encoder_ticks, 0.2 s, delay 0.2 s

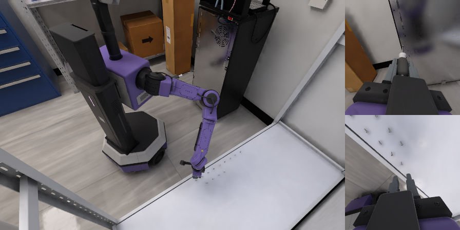R joints 70 54 -29 95 -85 57 59, -15 -584 262, 0 0 -100, -84 -54 0, 23. L joints 36 23 97 77 -88 52 -93, 585 3 398, 92 -38 -1, -35 -84 -42, 29. Torso joints 365. Base. Camera -403 -727 1312, 51 41 -76, 60 -80 -3
2841,2663,1719,3129,1084,2692,2715,23,2452,2313,3150,2927,1051,2641,986,29,365,0,0,2048

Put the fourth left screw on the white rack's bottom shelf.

2842,2662,1718,3130,1084,2693,2715,23,2460,2306,3145,2916,1052,2644,633,20,364,0,0,2048
